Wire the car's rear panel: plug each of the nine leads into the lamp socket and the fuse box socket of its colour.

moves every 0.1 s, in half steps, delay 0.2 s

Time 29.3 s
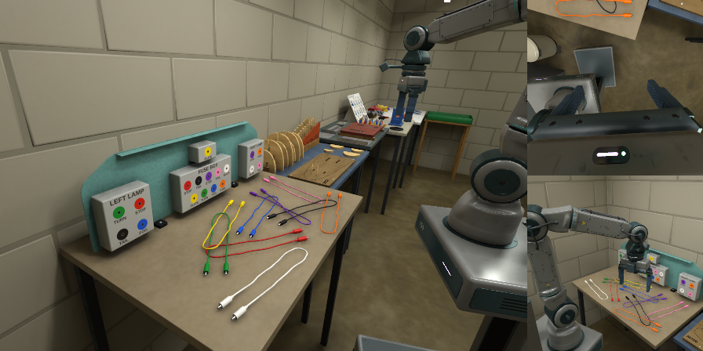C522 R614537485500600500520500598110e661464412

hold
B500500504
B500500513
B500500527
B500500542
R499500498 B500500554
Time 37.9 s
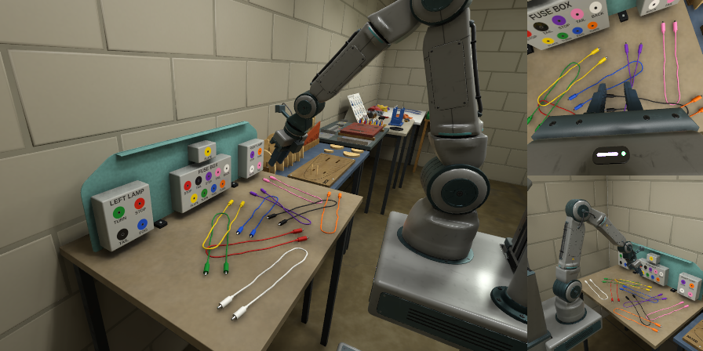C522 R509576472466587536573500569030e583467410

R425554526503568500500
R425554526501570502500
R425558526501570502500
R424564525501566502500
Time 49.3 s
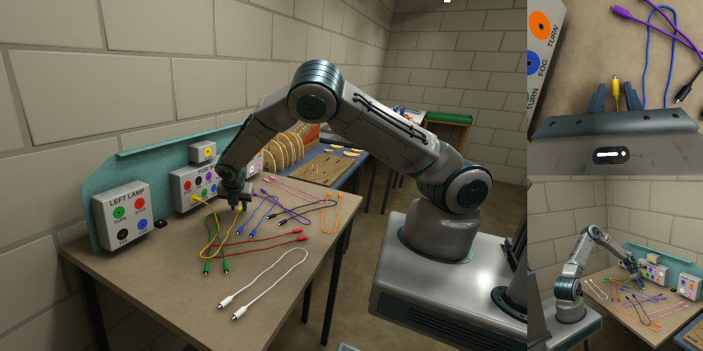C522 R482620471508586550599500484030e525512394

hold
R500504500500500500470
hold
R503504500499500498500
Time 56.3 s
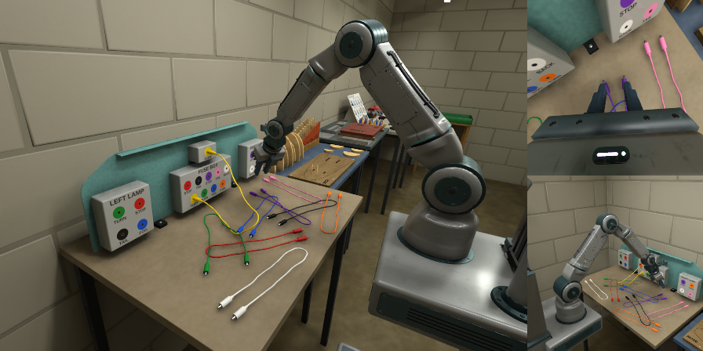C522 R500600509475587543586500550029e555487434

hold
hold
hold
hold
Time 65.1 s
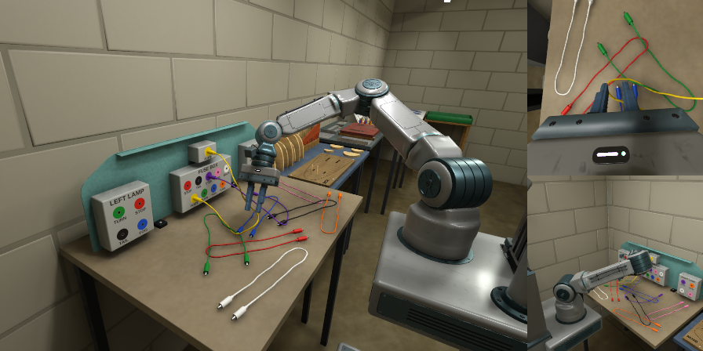C522 R494602432484587452406502534023e583523484

hold
R500500500
hold
R499484506500502500500e506498501
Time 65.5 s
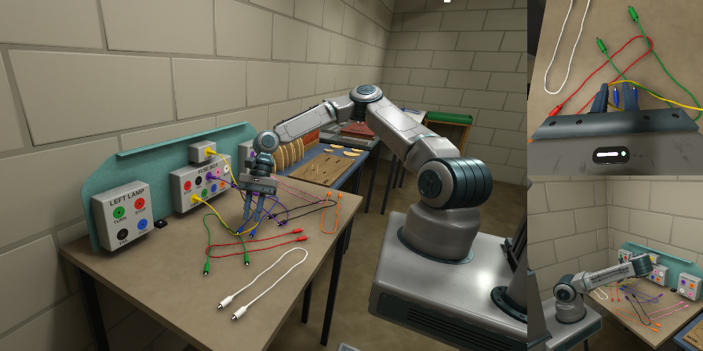C522 R494607431485587452405500530023e581526485

R501456514502504499500e517484500
R502450539502506499500e528482501
R506470571500506500500
R498508574500506500500
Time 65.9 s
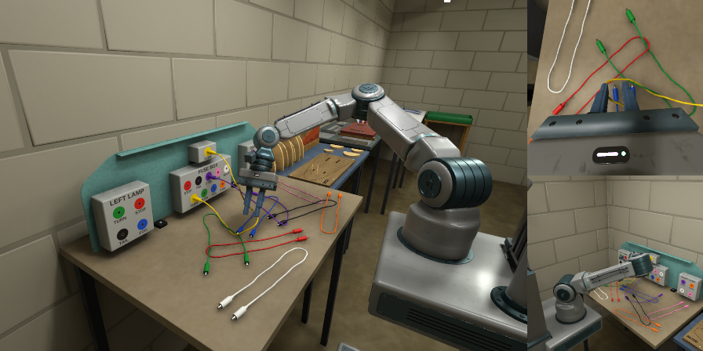C522 R494601433484587453405500532023e583525485

R486544548
R472568506500502500500
R464578479
R468570471
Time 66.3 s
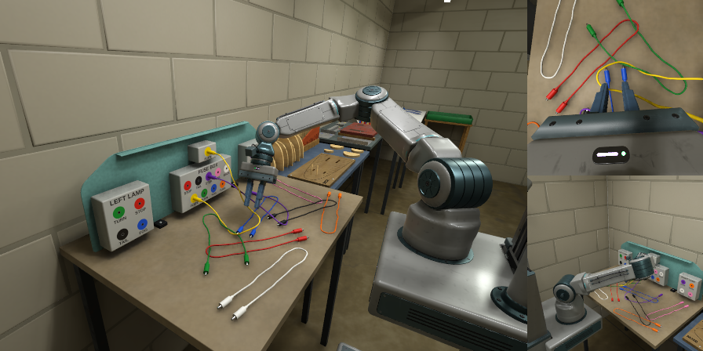C522 R493605445483587453406500535023e586527486

R474556472
R480542480
R486532485
R491520492e487518500
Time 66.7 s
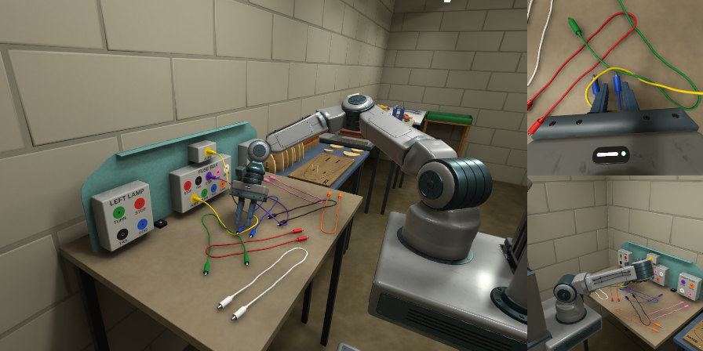C522 R486618440483587453406500535023e577535486

hold
hold
R499506498500500500478
hold
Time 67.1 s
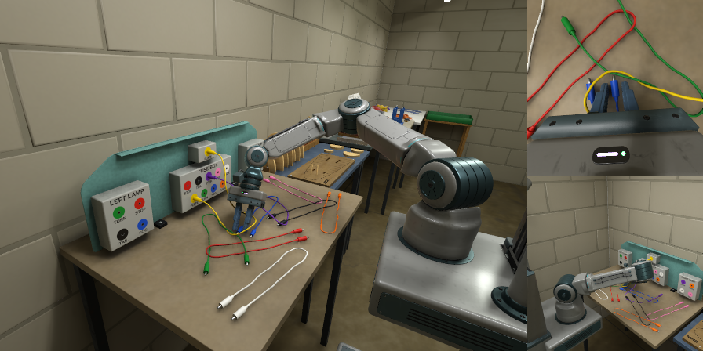C522 R485621438482587454406500535022e574537486

hold
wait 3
R498476494500508500500
R497444490500520500500
R496408485500540500500
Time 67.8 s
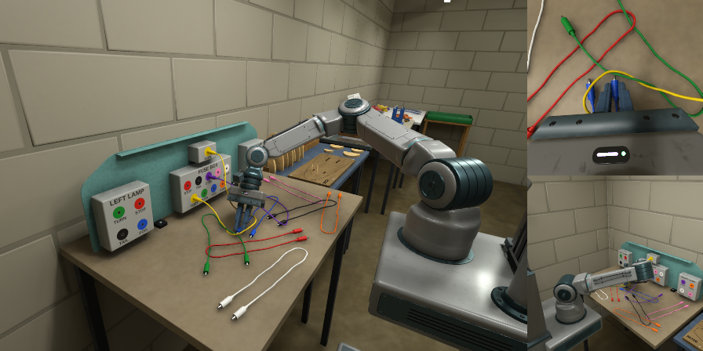C522 R485621438482587454407500536011e574537486

R494400482500558500500
R475422474499570498500
R452456463499572498500
R433486458499574498500
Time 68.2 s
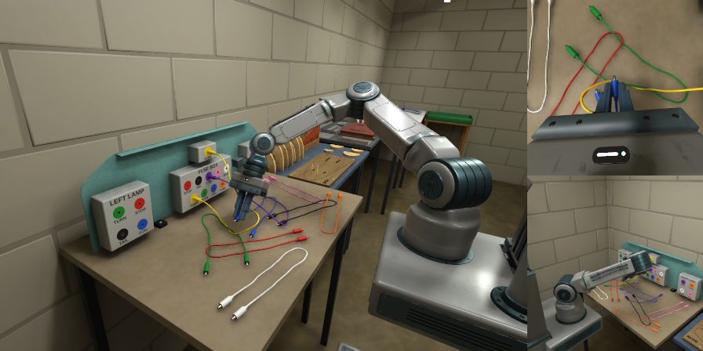C522 R484606436471587460418500558011e579521482

R428500457502574499500e410398360
R430506460502572499500e408416347
R432506463503568500500e411438341
R432506466501568502500e417460342
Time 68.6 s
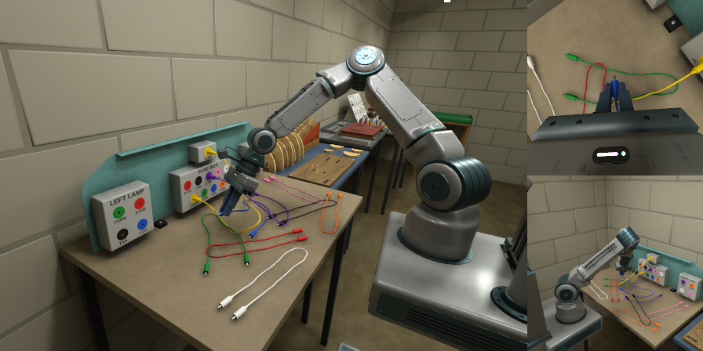C522 R472601428456587478456501590011e567498461

R431504464500568500500e423482350
R424506462502570499500e425504359
R414510462502572499500e423528373
R405516464503568500500e421554402
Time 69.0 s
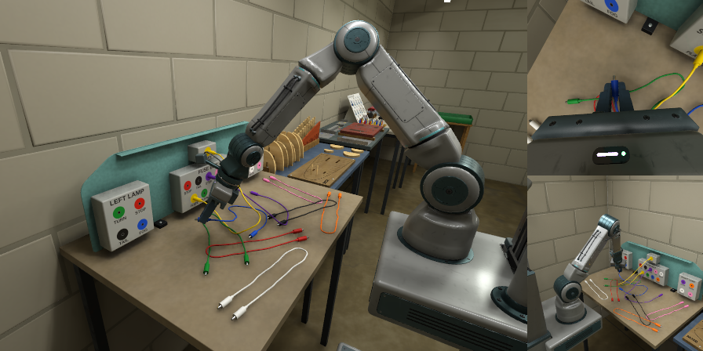C522 R459602421450587500501501600011e550490431

R399520468503556500500
R406522485503538500500
R422520506
R452516516
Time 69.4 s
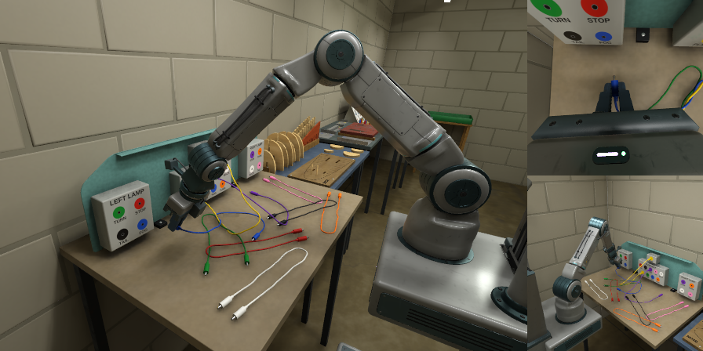C522 R440604413455587522545500590011e535499412

R478508514
hold
hold
hold
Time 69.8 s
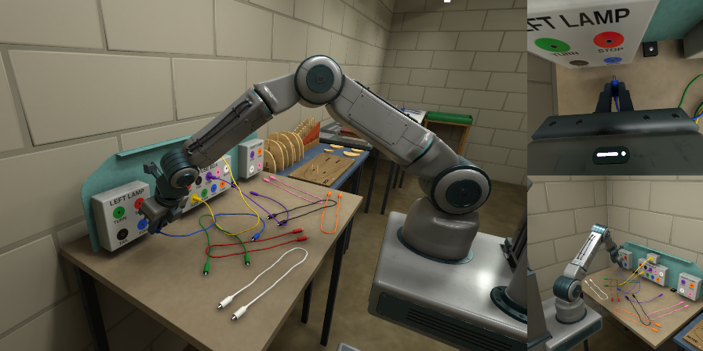C522 R429607415457587526551500586011e528509411

hold
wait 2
R488500507
R475500514
R472500516
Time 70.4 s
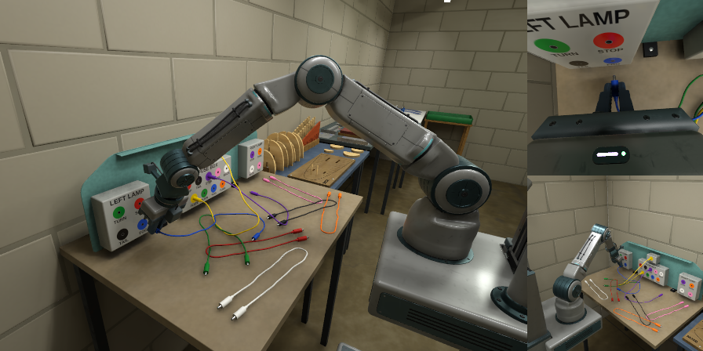C522 R429607415457587526551500586011e527509411

R476500515
R481498512
R483498510
R484498509501502502500
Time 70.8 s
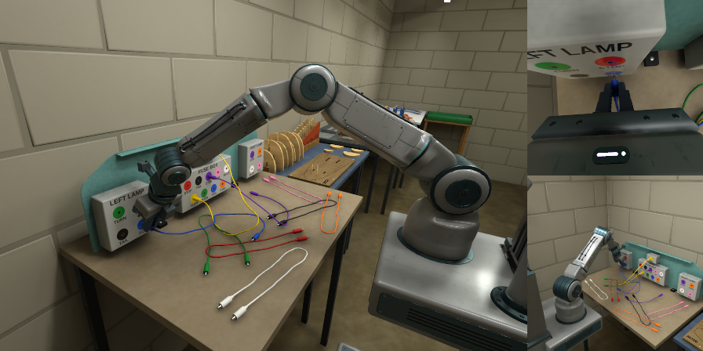C522 R424607418457587526551500586011e525513413

R484500509
R484500509
hold
hold
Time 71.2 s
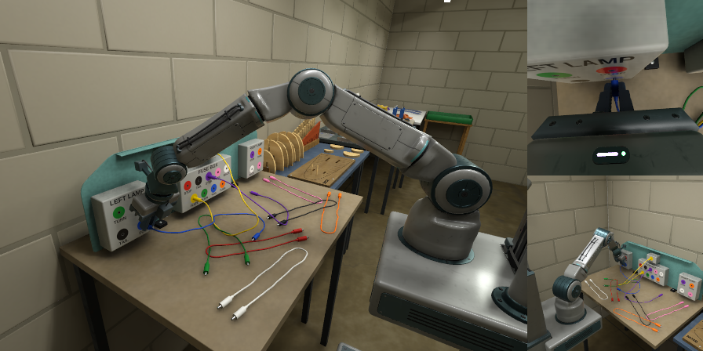C522 R422607419458587526552499585011e524515413

hold
R483500510502500506500
R478500514
R478498511
hold
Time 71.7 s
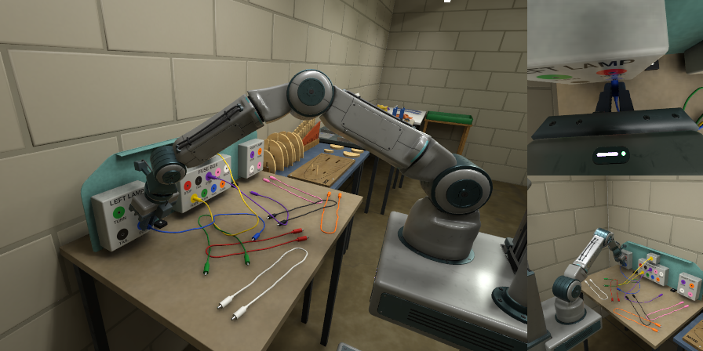C522 R422607419458587526552500585011e524516413

hold
R492500503501498504500
R500500497500498503500
R502500496
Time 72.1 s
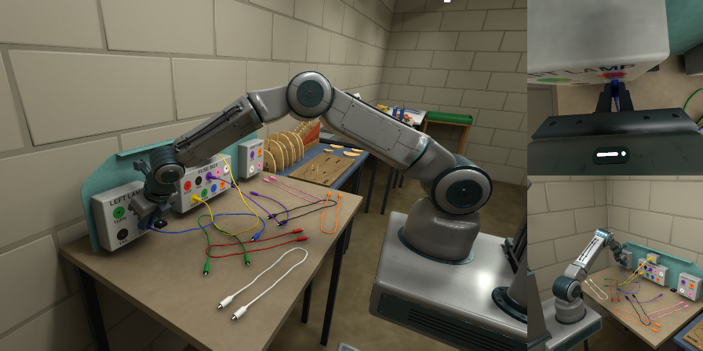C522 R421607419458587526552499585011e523517414

R502500499500500500500
hold
hold
R502500499500500500512
hold
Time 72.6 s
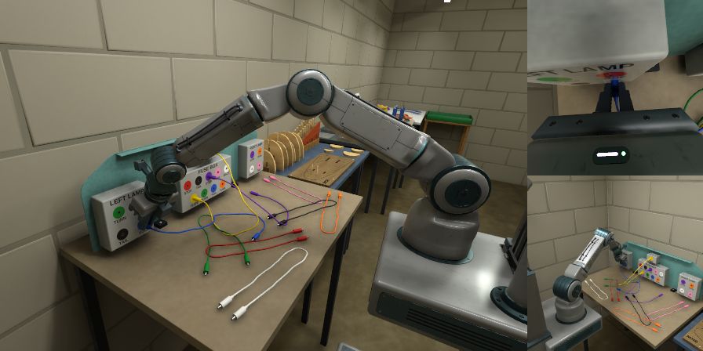C522 R421607419457587526552500586011e524515414

hold
hold
R503496500
R519476496
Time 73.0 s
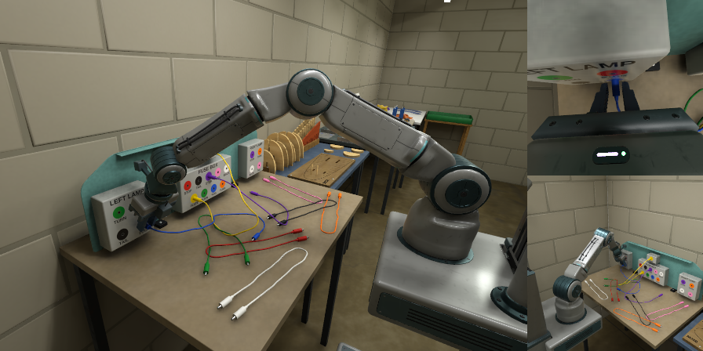C522 R422607419457587526552500586023e524515413

R543452490
R575434496500490500500
R599436506499476498500
R614450522499456498500e597400563
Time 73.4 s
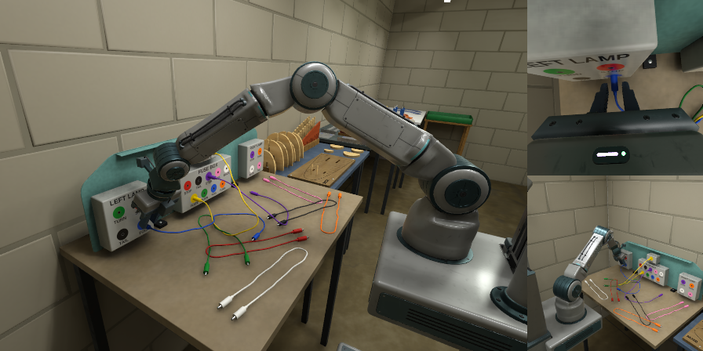C522 R425602418457587526551500586023e527510413

R618464527499440498507e604420589
R616478531499430498500e603442605
R609484529499426498500e601466612
R602490529497424500500e597490622
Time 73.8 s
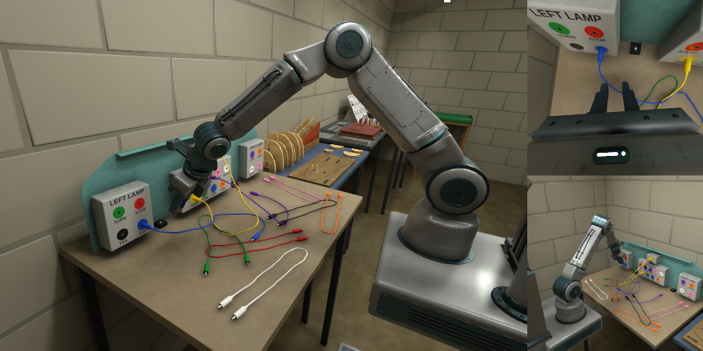C522 R446592420452587514527500596025e545490423

R597492530498424501500e597512632
R598496531498424501500e600534640
R601498532498422501500
R605502534497422500500
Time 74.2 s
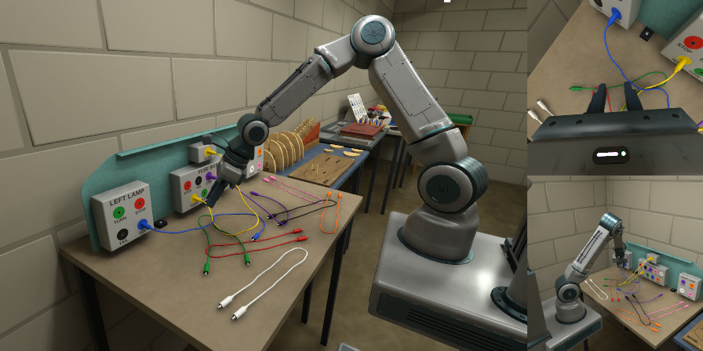C522 R467590426452587489477500597030e565486445

R610506537497422500500
R613516538498426501500
R612528539498432501500
R590542533498452501500
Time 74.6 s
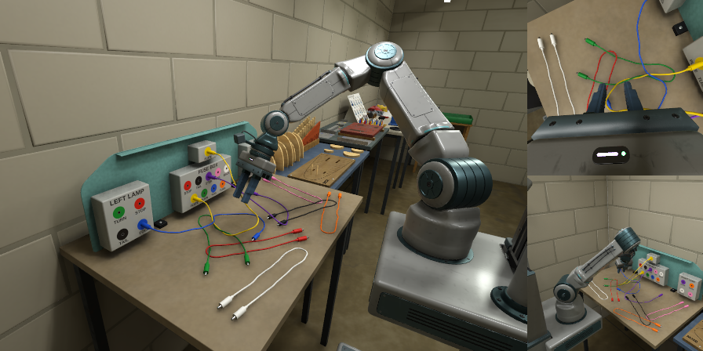C522 R488590432464587466431500573030e585500471

R560550523497472500500
R530538510
R511518504
hold
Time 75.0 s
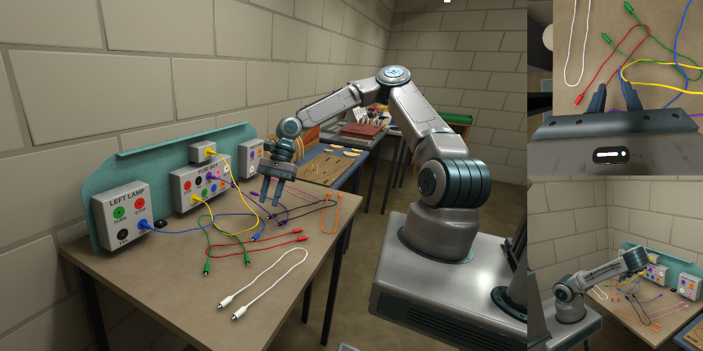C522 R507598438477587455411500545030e599513482

hold
hold
R485520504502502499491
R473542508502504499500
